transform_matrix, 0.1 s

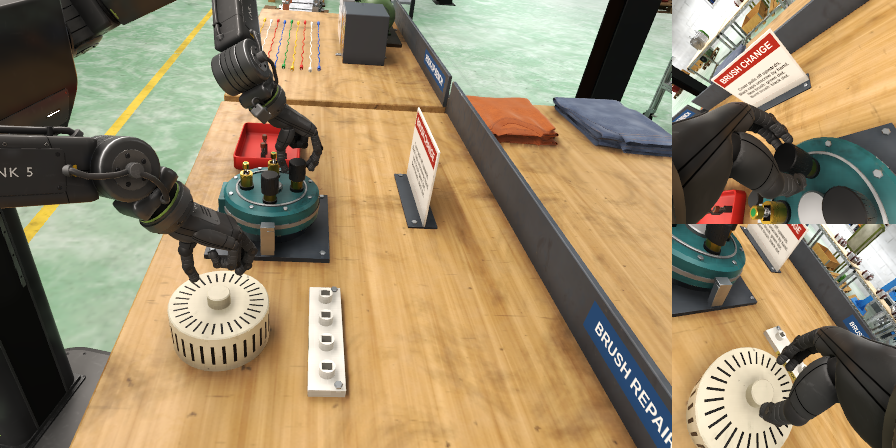R 506 -173 999, 0 0 -100, 82 58 0, 46, tips 12 10 104, 20 68 105, 6 69 105, -9 33 56, -18 32 50. L 542 123 1015, -1 -1 -100, -81 -59 2, 35, tips 13 -15 104, 20 -63 106, 5 -63 106, -9 -34 55, -18 -33 50. Base. Camera 731 -655 1435, -12 82 -56, 98 19 7
right matrix: -0.578 0.816 -0.004 0.506 0.816 0.578 0.001 -0.173 0.003 -0.003 -1.000 0.999; gripper: 0.046; thumb: 0.012 0.010 0.104; index: 0.020 0.068 0.105; middle: 0.006 0.069 0.105; ring: -0.009 0.033 0.056; little: -0.018 0.032 0.050
left matrix: 0.591 -0.807 -0.011 0.542 -0.807 -0.591 -0.011 0.123 0.002 0.015 -1.000 1.015; gripper: 0.035; thumb: 0.013 -0.015 0.104; index: 0.020 -0.063 0.106; middle: 0.005 -0.063 0.106; ring: -0.009 -0.034 0.055; little: -0.018 -0.033 0.050
base: 0.000 0.000 0.000

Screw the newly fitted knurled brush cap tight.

right matrix: -0.578 0.816 -0.004 0.506 0.816 0.578 0.001 -0.174 0.003 -0.003 -1.000 0.999; little: -0.018 0.032 0.049
left matrix: 0.944 -0.330 -0.002 0.542 -0.330 -0.944 0.001 0.123 -0.003 -0.001 -1.000 1.017; gripper: 0.024; thumb: 0.012 -0.020 0.104; index: 0.020 -0.057 0.106; middle: 0.005 -0.057 0.106; ring: -0.009 -0.033 0.055
